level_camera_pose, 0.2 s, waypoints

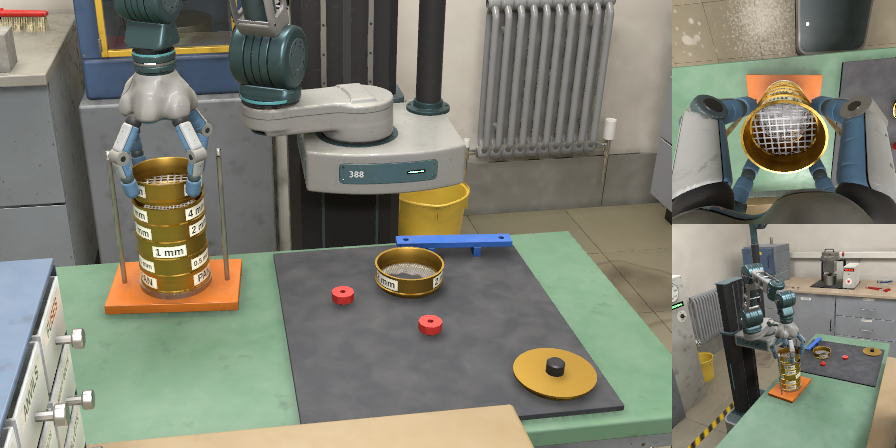R -255 507 1182, 0 100 0, 75 0 -67, 101, tips 0 -59 157, 60 0 158, 0 61 157, -60 0 158. Base. Camera 707, 0 45 89, 100 0 0
R436627545500600500575500433101t500500500i500500500m500500500r500500500 B500500500

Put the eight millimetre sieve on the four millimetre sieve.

R436628545500600500575500433086t500515498i474500496m500475497r524500496
